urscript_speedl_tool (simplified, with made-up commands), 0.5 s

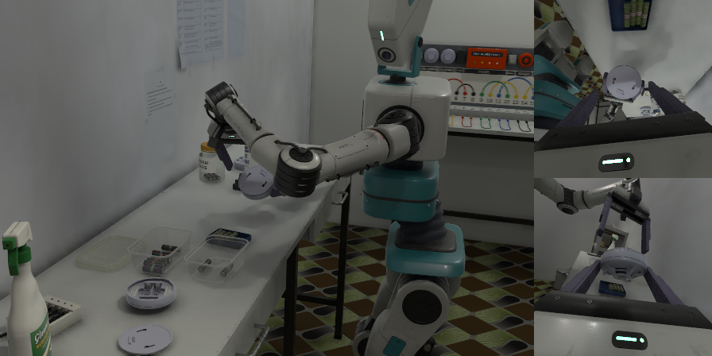R -14 525 1604, -58 -15 -80, -78 -17 60, 102. L -34 459 1557, 26 79 55, -93 6 36, 116. Base. Camera 648, 0 30 95, 100 -2 0

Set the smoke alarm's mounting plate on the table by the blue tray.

right: speedl(in_tool([0.001, -0.001, 0.002, 0.00, 0.00, 0.00]), a=5)
right: rq_move(72)
left: speedl(in_tool([0.000, 0.002, 0.018, 0.00, 0.00, 0.00]), a=5)
left: rq_move(23)
set_base([0.000, 0.000, 0.000])
